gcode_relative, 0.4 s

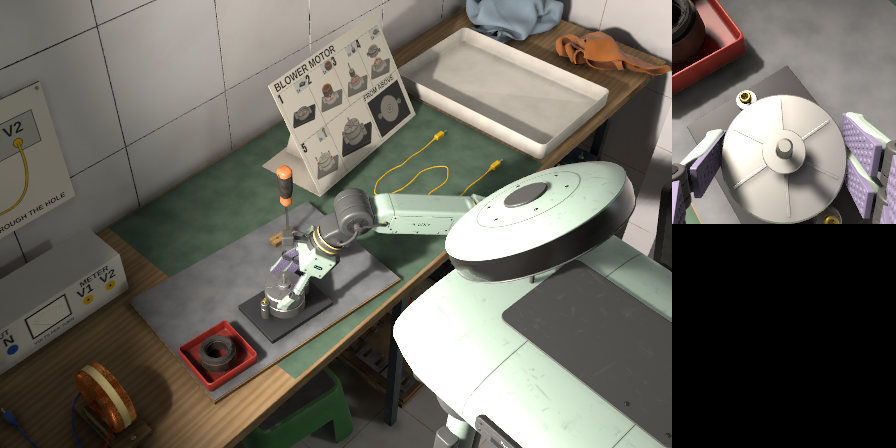R 631 63 930, 34 47 -82, 81 -58 0, 80. Base. Camera -247 676 2148, 54 -47 -70, -65 -76 0

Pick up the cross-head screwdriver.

G91 G1 X0.0 Y0.0 Z0.0 A0.0 B0.0 C0.0 S99.3
